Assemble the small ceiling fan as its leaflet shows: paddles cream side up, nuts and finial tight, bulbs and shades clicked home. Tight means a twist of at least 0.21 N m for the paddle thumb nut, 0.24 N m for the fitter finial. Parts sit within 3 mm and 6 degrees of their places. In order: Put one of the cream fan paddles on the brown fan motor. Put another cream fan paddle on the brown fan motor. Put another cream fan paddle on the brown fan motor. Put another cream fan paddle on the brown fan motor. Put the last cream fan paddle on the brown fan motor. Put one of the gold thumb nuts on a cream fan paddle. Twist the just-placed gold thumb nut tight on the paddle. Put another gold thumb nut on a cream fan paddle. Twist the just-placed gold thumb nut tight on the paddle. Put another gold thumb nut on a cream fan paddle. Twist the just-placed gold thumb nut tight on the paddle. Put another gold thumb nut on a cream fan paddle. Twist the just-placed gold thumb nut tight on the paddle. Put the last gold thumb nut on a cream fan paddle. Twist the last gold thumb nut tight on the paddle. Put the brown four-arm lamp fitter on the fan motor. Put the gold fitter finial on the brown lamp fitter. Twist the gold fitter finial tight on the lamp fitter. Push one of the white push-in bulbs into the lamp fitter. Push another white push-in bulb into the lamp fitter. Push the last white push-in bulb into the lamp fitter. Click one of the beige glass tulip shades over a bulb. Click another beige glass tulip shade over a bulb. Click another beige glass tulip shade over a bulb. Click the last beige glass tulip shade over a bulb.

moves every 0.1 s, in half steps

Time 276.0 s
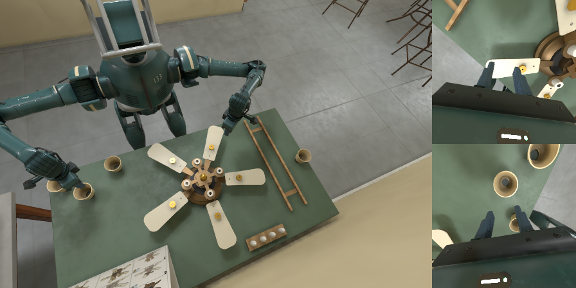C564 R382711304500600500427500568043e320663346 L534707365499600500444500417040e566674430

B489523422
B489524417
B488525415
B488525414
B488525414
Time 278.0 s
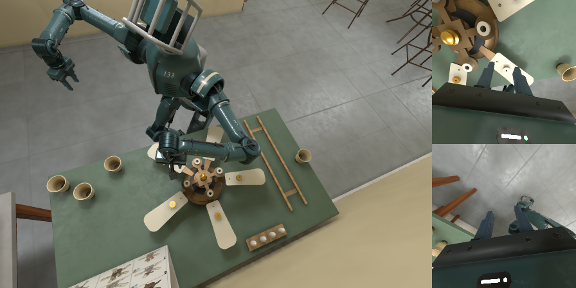C564 R345711422500600500522500598043e350663496 L475707321499600500400499506040e547674328

B497505483
B499502491
hold
hold
hold
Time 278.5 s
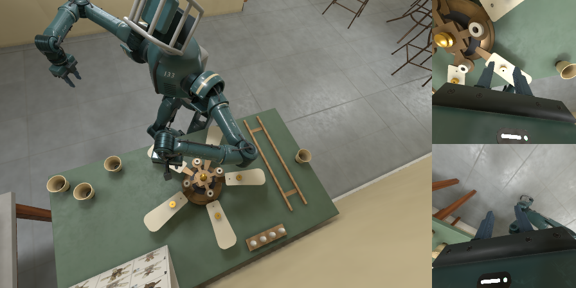C564 R346711426500600500525500597043e353662500 L473707321500600500400499509040e545674325

hold
L508500494498488501497
L516502487498472501500
L532504476497448503500
L545506466495426504500
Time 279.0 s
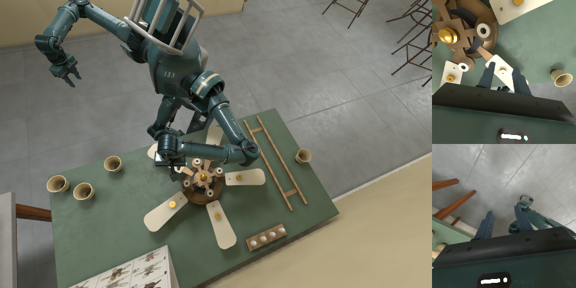C564 R346711426500600500525500597043e353662500 L476707318499600499401499489037e549675327

L557508456495404507500
L565508450495392509500
L569508449494386512500
L569508449494386512500
L568510450496388514500
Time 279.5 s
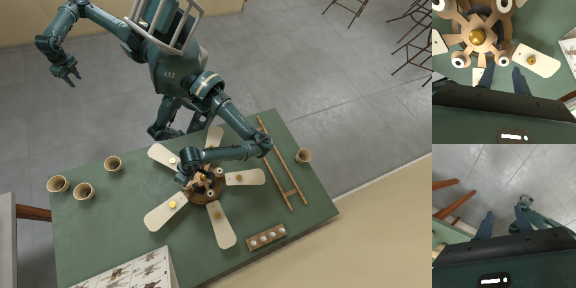C564 R346711426500600500525500597043e353662500 L492709306494599491452490413037e563676337

L566512449498388517500
L566512449500388518500
L569512449501388520500
L568512450500388523500
L568512450502388524500e525502531
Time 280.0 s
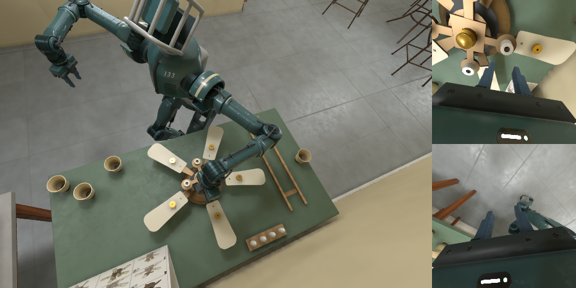C564 R346711426500600500525500597043e353662500 L510713292489598484551491415037e573675348

L566514449503388526500e520504525
L566514449504390527500e516504523
L566514449506390529500e514500520
L568514450505390532500e511500517
L568512450505390532500e509500514
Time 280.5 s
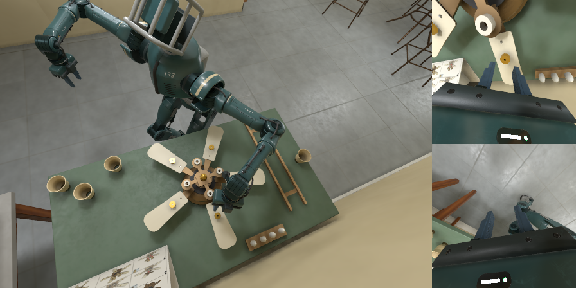C564 R346711426500600500525500597043e353662500 L528716278485596476599515499037e577676354

L568514450507392533500e506502508
L565518450509392536500
L563520451509394539500
L562528452510394541500
L560534454511394542500
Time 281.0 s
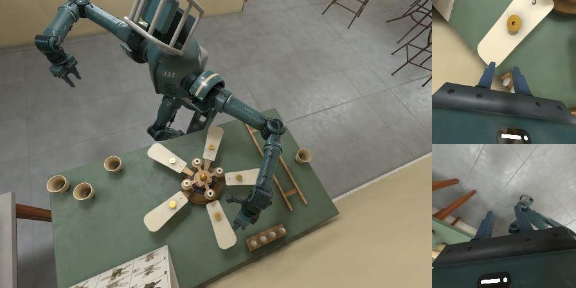C564 R346711426500600500525500597043e353662500 L545722264481593468546538580037e577676354

L560538454513394544500
L559538455514396545500
L557540453515396547500
L556540455515398547500
L550538460514410543500
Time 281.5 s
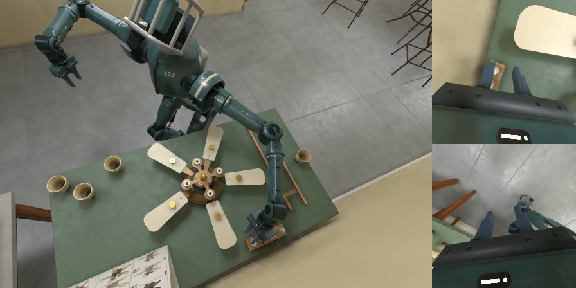C564 R346711426500600500525500597043e353662500 L560732252477589460447523582037e574676349

L545530466512422540500
L533522473508444529500
L520514484505466519500
L508506491502484509500
L503502497
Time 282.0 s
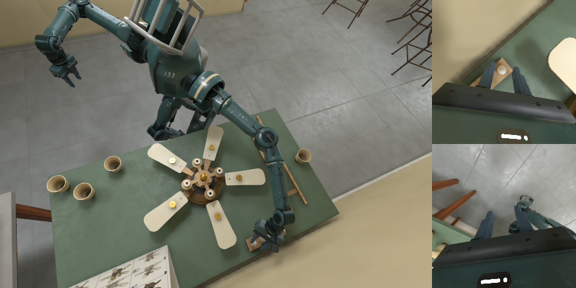C564 R346711426500600500525500597043e353662500 L568737246475586456414501550037e569678343

L500500500
hold
L500500500500500500500
L500506500
L500516500
L500532500
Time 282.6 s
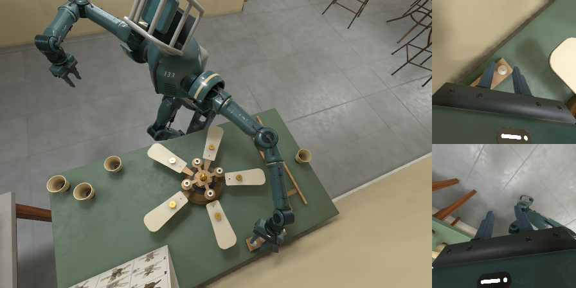C564 R346711426500600500525500597043e353662500 L568739246475586456414501550037e569678343

L500542500
L498548501
L497546500
L499536498
L500522500
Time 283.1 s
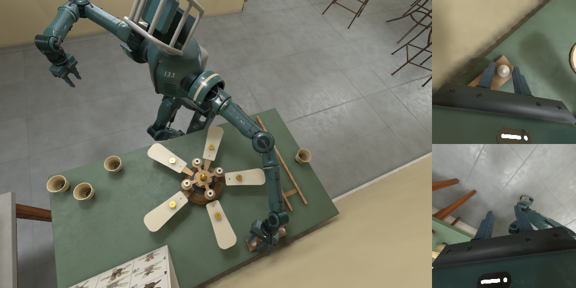C564 R346711426500600500525500597043e353662500 L568750246475586456414501550037e566680340

L500510500
hold
hold
L500500500502500499463
hold
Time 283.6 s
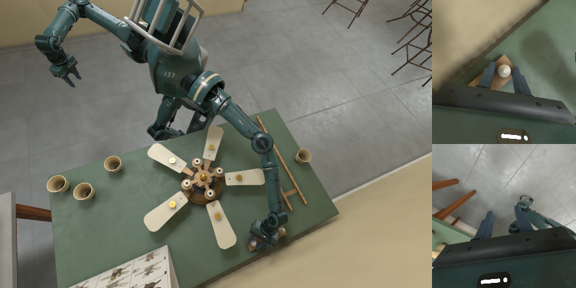C564 R346711426500600500525500597043e353662500 L568751246476587457413501550036e566680340

L500500500
hold
hold
hold
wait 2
L500496500
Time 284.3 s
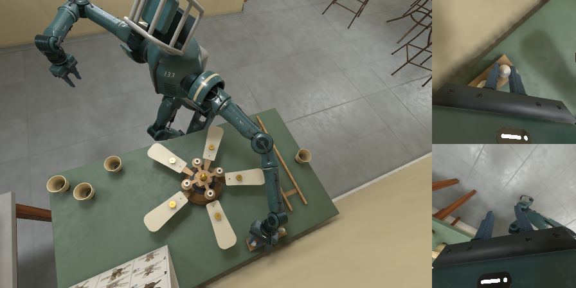C564 R346711426500600500525500597043e353662500 L568751246476587457414501550022e566680340

L500490500
L500482500
L498474501
L491462508501506502500
L477454516501512502500
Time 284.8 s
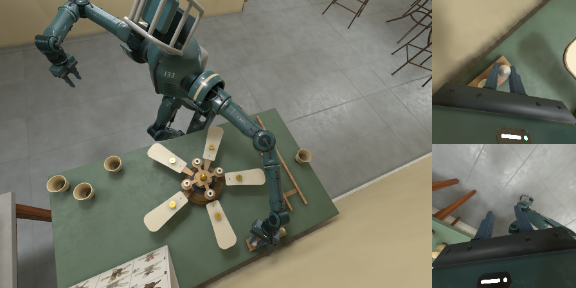C564 R346711426500600500525500597043e353662500 L567746246475587457414500552022e568679342

L458446531500522500500
L437440546498532501500e539488545
L418434561498544501500e536494548
L406432571501550502500e531498542
L398434578503554500500e521500532
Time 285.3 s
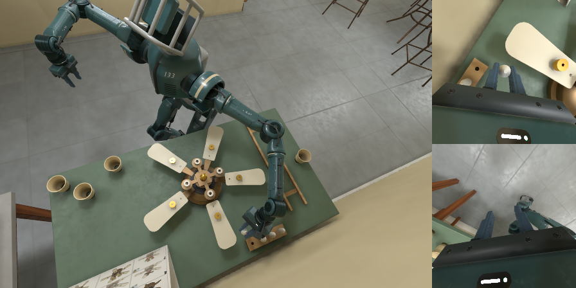C564 R346711426500600500525500597043e353663500 L550729259463587466434501575022e576676353

L397440579501554502500
L395444580501554502500
L394446581501554502500
L394448581501554502500
L393450584501554502500
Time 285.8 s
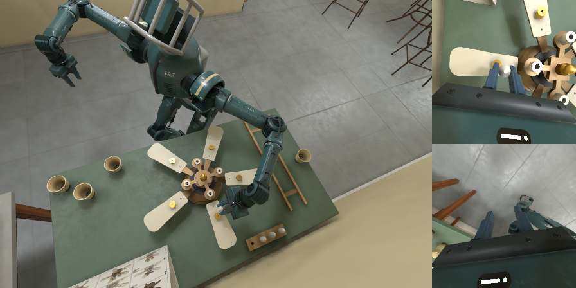C564 R346711426500600500525500597043e353662500 L523714281452587487476501597022e579676357

L392454586501554502500
L393460584503554500500
L403468577503550500500
L417474565501542502500
L440482546501530502500
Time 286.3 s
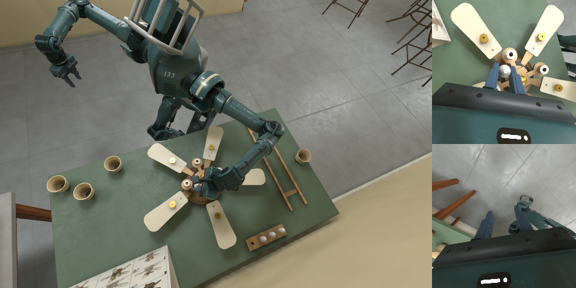C564 R346711426500600500525500597043e353662500 L498705302451587510520501598021e574675350

L462490529501520502500
L481496515
hold
hold
hold
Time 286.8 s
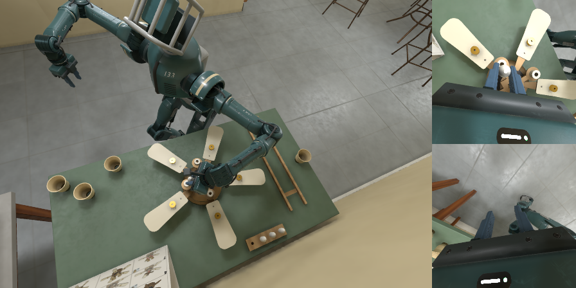C564 R346711426500600500525500597043e353662500 L493703306452586514529500596022e573675348

L490504503
L481510505
L478524505
L483538504
L491544502
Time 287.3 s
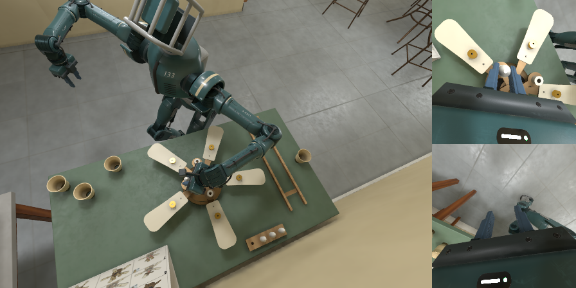C564 R346711426500600500525500597043e353662500 L489709307452586515529500596022e572676347

L497542500
L500530500
L500518500
hold
L500502500502500499500
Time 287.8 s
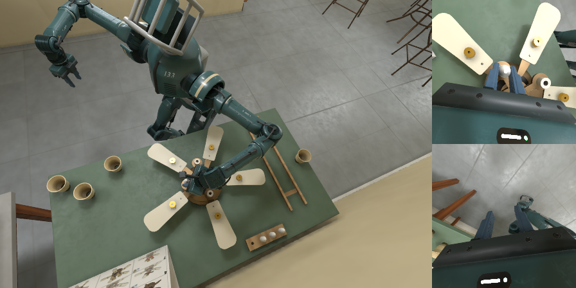C564 R346711426500600500525500597043e353662500 L488715307452586515529500596022e573676348

hold
L500500500
L500502500
L500508500
L500514500
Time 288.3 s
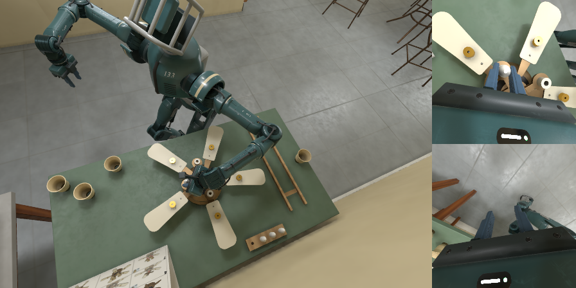C564 R346711426500600500525500597043e353662500 L488716307452586515529499596021e572676347

L500516500
L500520500
L500522500
L500524500
hold
L500522500
L500516500
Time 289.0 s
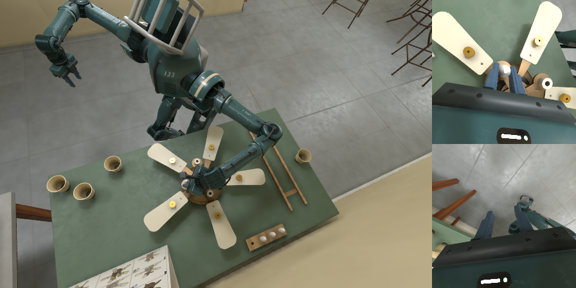C564 R346711426500600500525500597043e353662500 L489716307451586514529500596022e573675348

L500510500
L500502500
L500498500
L500496500
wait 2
L500500500500500500500
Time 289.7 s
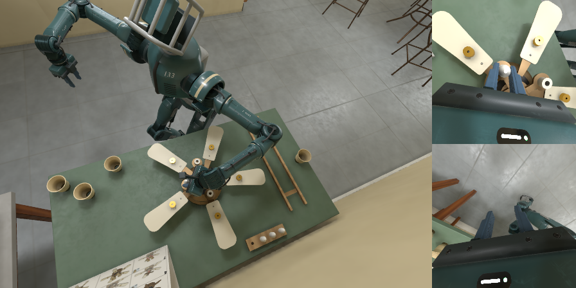C564 R346711426500600500525500597043e353662500 L489716307452586515529500596021e573676348

hold
hold
hold
L500500500500500500515
hold
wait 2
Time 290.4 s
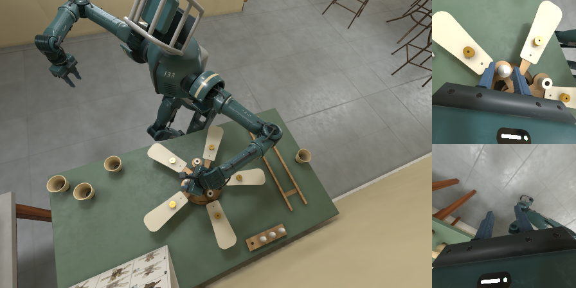C564 R346711426500600500525500597043e353662500 L489716307452586515529500596037e573675348

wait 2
L500492500
L500482500
L500472500
L500464500
L507460497496508498500
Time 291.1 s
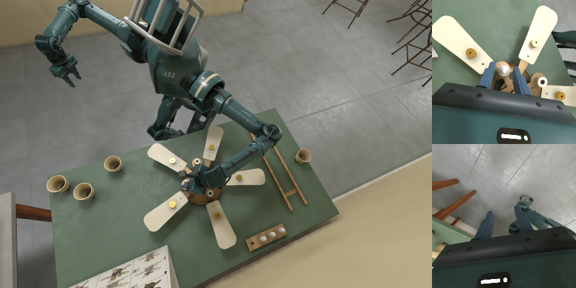C564 R346711426500600500525500597043e353662500 L489711307452586515529500596037e572675347

L520464489489518496500
L541482477479534494500
L559502465470552488500
L579520454463570483500
L592532446459586482500
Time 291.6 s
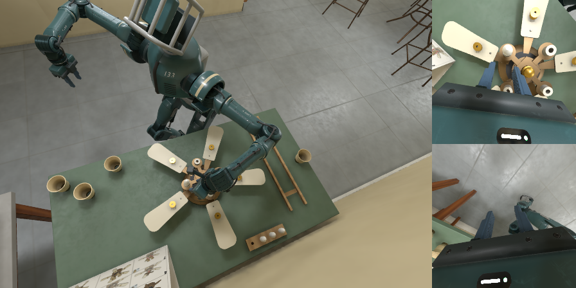C564 R346711426500600500525500597043e353662500 L501708299464593511563515576037e571675346

L598540443462592479500
L600540442465596477500
L600540442470598473500
L601540441474600472500
L601540441480600470500
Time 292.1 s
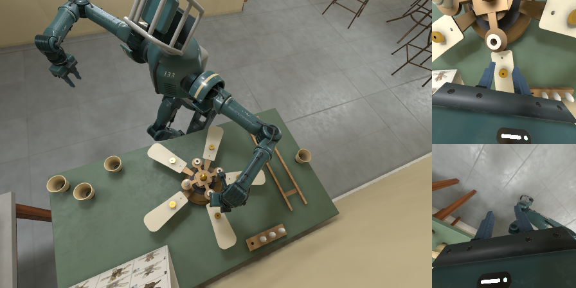C564 R346711426500600500525500597043e354662500 L526718284490599502599510496037e571675346

L601538441486600467500
L601538441492600465500
L599538440498600466500
L599536440504598463500
L600536439508598460500
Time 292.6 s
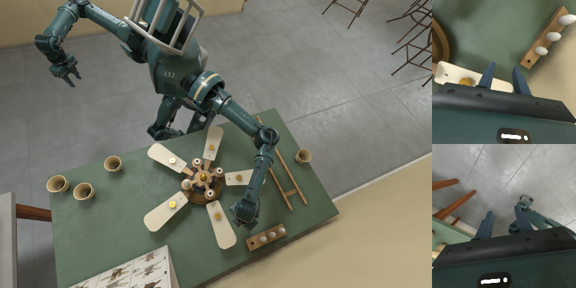C564 R346711426500600500525500597043e354662500 L553728268518598493557484420037e569676343

L600536439513598459500
L597536442518594459500
L589532448521582462500
L574526455521568465500
L552518466515550475500
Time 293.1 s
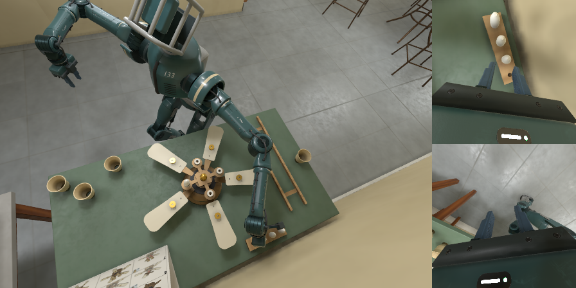C564 R346711426500600500525500597043e354662500 L576736254542590485479493402037e563680337

L531512478509532482500
L514504489504516492500
L505502496
hold
L500500500
hold
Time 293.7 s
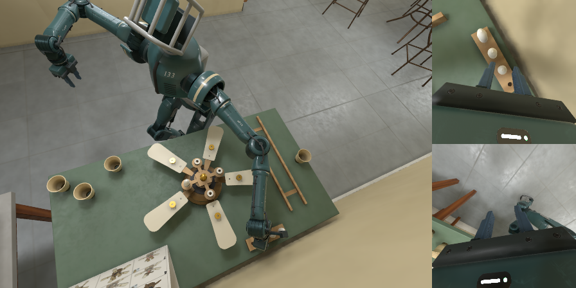C564 R346711426500600500525500597043e353662500 L581738251546587482464500407037e561681335

L500506500
L500516500
L502530499
L500542497
L502548499
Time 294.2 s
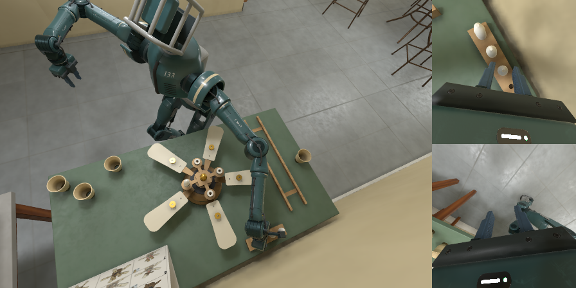C564 R346711426500600500525500597043e353662500 L581745251546587482464500407037e560683335

L500546500499500498500
L500534500
L500522500
hold
hold
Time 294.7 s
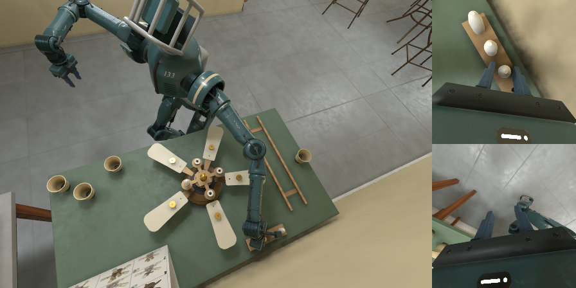C564 R346711426500600500525500597043e353662500 L581752251547587482464500407037e558685334

L499500498
L500500500500500500463
hold
hold
hold
hold
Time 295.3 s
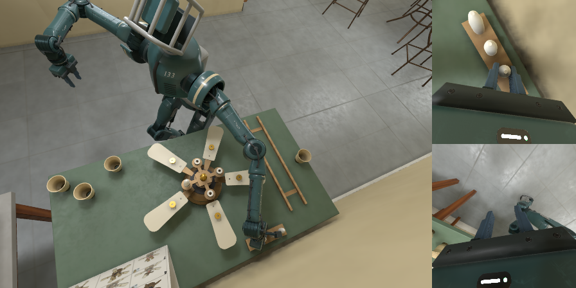C564 R346711426500600500525500597043e353662500 L581752251547587482464500407021e558685334

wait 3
L500496500
L500490500
L500480500
L498470501
L488462507500502500500
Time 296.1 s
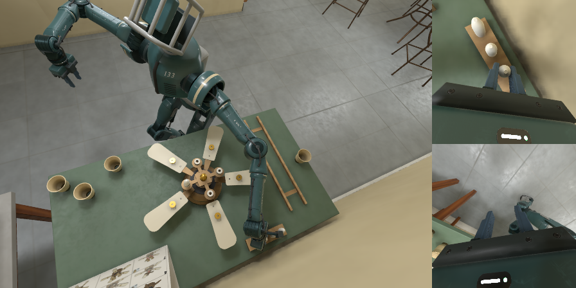C564 R346711426500600500525500597043e353662500 L581747251547587482464500407021e559684334

L473454517500506500500
L450448533500512500500
L429444550500516500500
L411442562500520500500
L399440569501524502500
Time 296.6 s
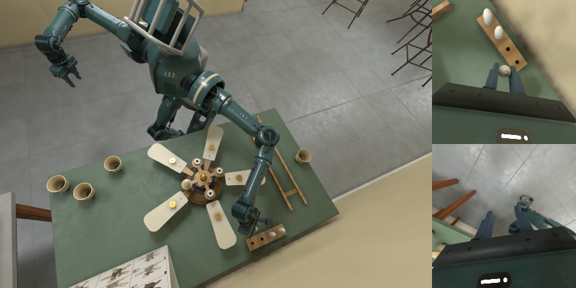C564 R346711426500600500525500597043e353662500 L564733263544586475452499412021e570676344

L394440573503524500500
L393440571503524500500
L393440571503524500500
L393442571501524502500
L391440576501526502500
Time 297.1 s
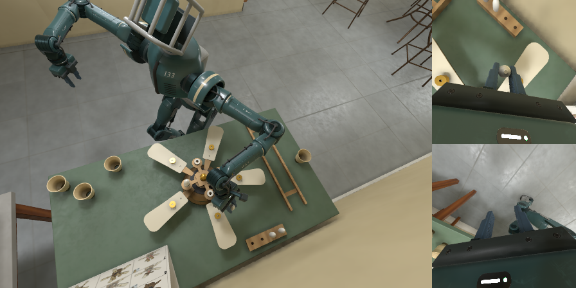C564 R346711426500600500525500597043e353662500 L536716283537587466433499425021e574672350

L393440574503524500500
L404448565503522500500
L416456555503520500500
L438468540501514502500
L459480526501508502500
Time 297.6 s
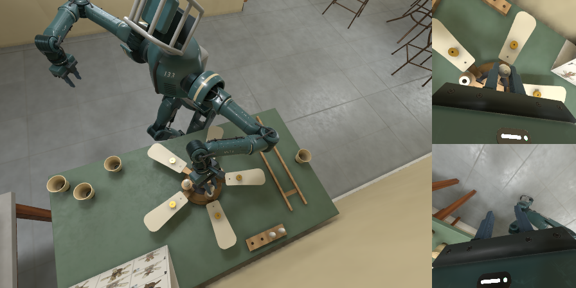C564 R346711426500600500525500597043e353662500 L515704297531587461422500438021e568675343

L480490511
L493496503
hold
hold
L506504492
L511510486
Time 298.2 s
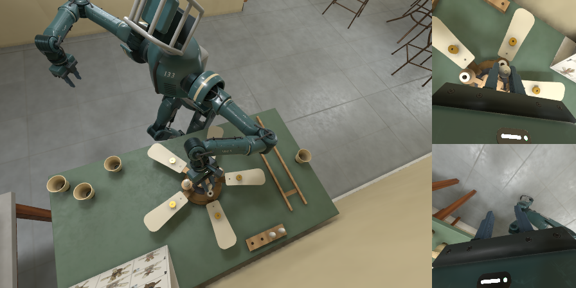C564 R346711426500600500525500597043e353662500 L514704298530587461421500439021e567676341

L513526484
L510540487
L506546492
L503542497
L500530500
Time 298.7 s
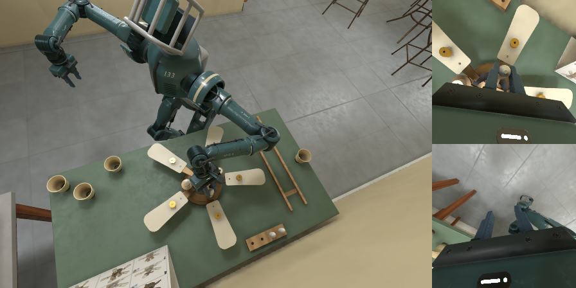C564 R346711426500600500525500597043e353662500 L516713295530587461421500438021e570675344

L500518500
hold
L500502500
hold
hold
L500508500
